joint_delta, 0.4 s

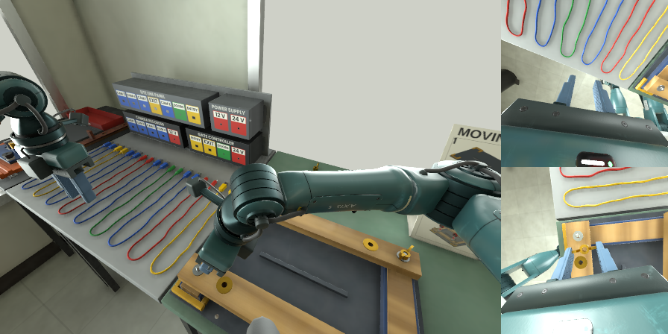R joints 81 15 -85 118 -109 76 31, 331 86 102, 13 38 -92, 95 -31 1, 42. L joints 99 73 -89 105 -85 99 17, 418 381 165, 0 1 -100, -25 -97 -1, 34. Torso joints 338. Base. Camera 116 5 475, 80 4 -60, 5 -100 0

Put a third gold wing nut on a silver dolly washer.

R490474481492475490519490 L500500500500500499500500 B500500500
